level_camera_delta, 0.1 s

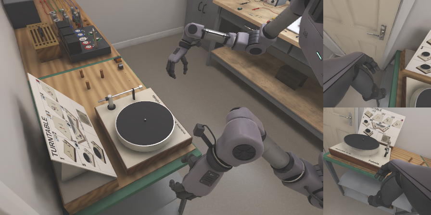R 120 693 919, 20 94 -26, -88 5 -47, 52, tips 15 14 124, 24 80 125, 5 81 125, -14 81 122, -35 81 109. L 72 556 283, -30 78 55, 38 -43 82, 52, tips 15 -13 124, 24 -81 125, 5 -81 125, -14 -81 122, -35 -80 110. Base. Camera 1697, 3 72 69, 100 -4 0

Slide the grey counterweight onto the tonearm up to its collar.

R511503513507486510501t500500501i500500500m500500500r500500500l499500500 L500500500500500500499t500500500i500500500m500500500r500499500l500500500 B500500500
